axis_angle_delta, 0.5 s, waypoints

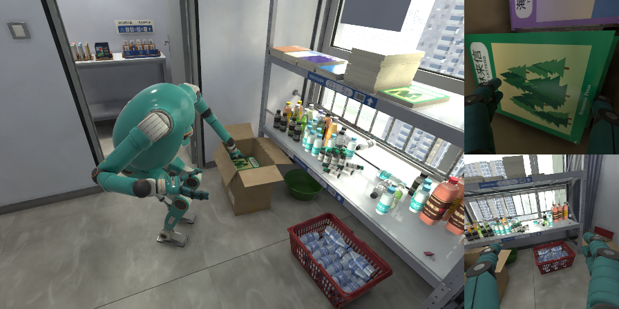R 331 -386 790, 91 41 -7, 40 -91 -8, 126, tips 0 -75 146, 12 74 147, -12 74 147. L 373 519 268, 30 17 -94, -84 -42 -35, 126, tips 0 81 142, 12 -71 146, -12 -71 146. Base. Camera 572 -1167 1459, -13 83 -54, 99 16 2

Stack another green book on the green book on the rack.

right position: 0.0 0.0 0.0; rotation: -0.16 0.95 -0.28 0.1
left position: 1.0 0.5 0.6; rotation: 0.39 -0.89 -0.25 1.9; gripper: 12.0; thumb: 0.0 -2.5 0.8; index: 0.0 0.0 0.0; middle: 0.0 0.0 0.0
base: 0.0 0.0 0.0
